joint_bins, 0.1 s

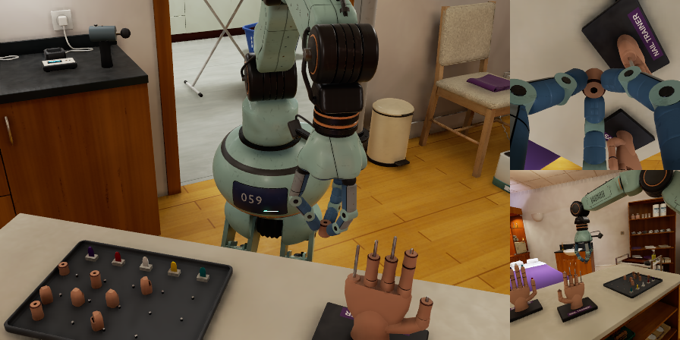R joints -22 31 66 -3 77 -83, 542 215 249, 0 0 -100, -27 96 0, 13, tips 0 -15 147, 13 7 146, -13 7 146. Torso joints 285. Base. Camera 1192 267 684, -85 -21 -48, -25 97 1

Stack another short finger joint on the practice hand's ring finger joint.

121 131 121 127 132 137 0 128 128 128 128 128 128 128 128 128 128 128 128 128
